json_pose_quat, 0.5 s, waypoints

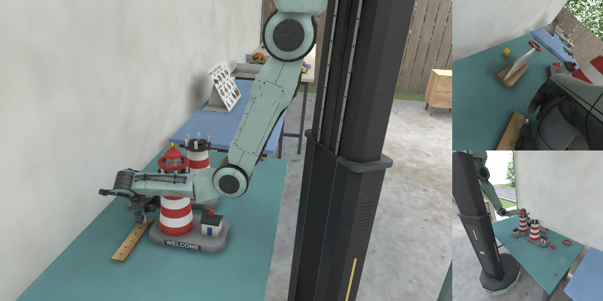R 421 -362 31, -3 -5 -100, -51 -86 5, 12, tips 22 34 129, 23 78 130, 8 52 89, -13 48 79. Base. Camera 475 758 810, -28 -86 -42, -95 30 1
{"arm": {"position": [0.421, -0.362, 0.031], "rotation": [0.026, 0.964, -0.264, -0.008], "gripper": 0.012, "thumb": [0.022, 0.034, 0.129], "index": [0.023, 0.078, 0.130], "middle": [0.008, 0.052, 0.089], "ring": [-0.013, 0.048, 0.079]}, "base": [0.000, 0.000, 0.000]}

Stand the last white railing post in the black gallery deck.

{"arm": {"position": [0.421, -0.362, 0.018], "rotation": [0.024, 0.963, -0.267, -0.006], "gripper": 0.002, "thumb": [0.022, 0.039, 0.129], "index": [0.025, 0.069, 0.131]}}
